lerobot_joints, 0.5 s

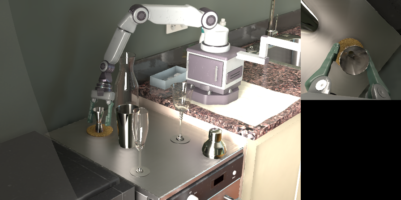R joints 31 78 76 62 22 -109, 493 -217 50, 39 14 -91, 33 -94 0, 60. Camera 1738 1025 899, -72 -57 -40, -62 78 1
{"j1.pos": 31.4, "j2.pos": 77.7, "j3.pos": 75.8, "j4.pos": 62.5, "j5.pos": 21.7, "j6.pos": -108.9, "grip.pos": 60}

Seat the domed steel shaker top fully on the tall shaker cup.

{"j1.pos": 30.6, "j2.pos": 65.5, "j3.pos": 85.2, "j4.pos": 55.7, "j5.pos": 23.3, "j6.pos": -101.3, "grip.pos": 75}
